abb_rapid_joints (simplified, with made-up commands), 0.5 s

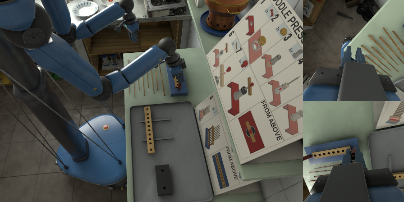R joints -20 13 92 -9 -88 28, 561 -75 127, 34 -5 -94, -14 -99 0, 14. L joints 12 -8 116 -1 -103 11, 391 287 108, 8 4 -100, 39 -92 0, 16. Torso joints 831. Base. Camera 278 -732 978, 11 55 -83, 97 -23 -2
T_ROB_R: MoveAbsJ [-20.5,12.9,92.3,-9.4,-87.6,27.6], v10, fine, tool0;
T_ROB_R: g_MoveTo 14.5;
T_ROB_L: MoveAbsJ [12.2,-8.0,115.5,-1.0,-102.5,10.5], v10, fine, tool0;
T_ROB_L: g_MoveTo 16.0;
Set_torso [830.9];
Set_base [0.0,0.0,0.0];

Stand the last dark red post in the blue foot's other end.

T_ROB_R: MoveAbsJ [-20.5,12.7,90.3,-9.4,-85.5,27.9], v30, fine, tool0;
T_ROB_R: g_MoveTo 0.0;
Set_base [0.0,-0.1,0.0];
